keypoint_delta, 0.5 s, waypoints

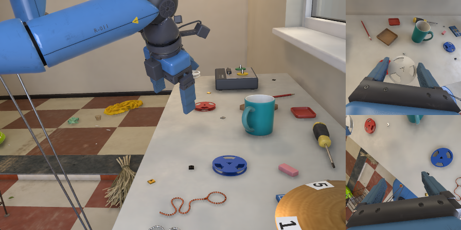R -12 199 676, 7 90 42, 62 29 -73, 94. L 38 203 981, 65 70 -31, -43 0 -90, 75. Base. Camera 355, -2 34 94, 100 7 0

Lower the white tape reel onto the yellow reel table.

R500500500 L500500500501500504497500496 B557642498
